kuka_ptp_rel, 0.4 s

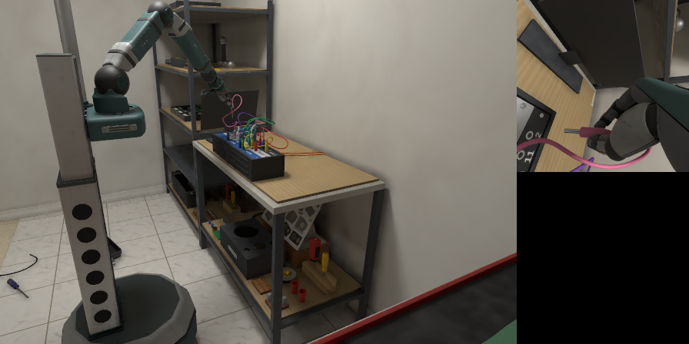R joints -32 41 98 -9 -46, 639 344 1035, 53 -18 -83, 39 92 5, 0, tips 14 36 124, 16 59 125, 7 45 62. Torso joints 734. Base. Camera 2 -1338 1339, 40 85 -35, 91 -42 0

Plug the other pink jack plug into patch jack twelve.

PTP_REL {A1 0.91, A2 8.31, A3 -3.41, A4 -5.30, A5 -0.10}
GRIP(0.0)
